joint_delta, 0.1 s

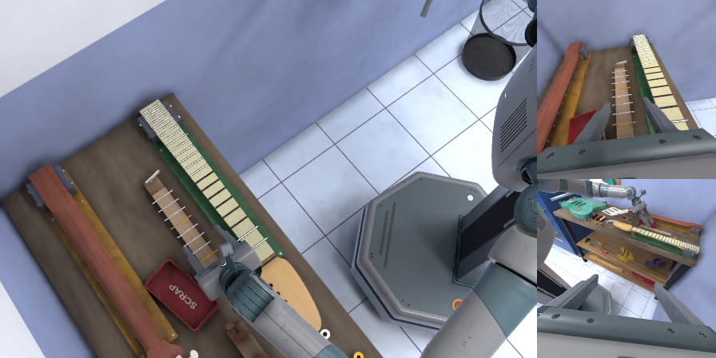R joints 24 57 11 137 -66 92 -10, 395 -251 280, 15 73 -67, 96 -28 -9, 128. L joints 45 61 -50 98 -97 45 -16, 706 341 83, 57 -49 -66, -65 -76 1, 73. Torso joints 772. Base. Camera 495 630 1318, 8 -35 -93, -98 -22 0

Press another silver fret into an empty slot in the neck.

R499500501501501500500500 L494487501468511489467500 B500500500
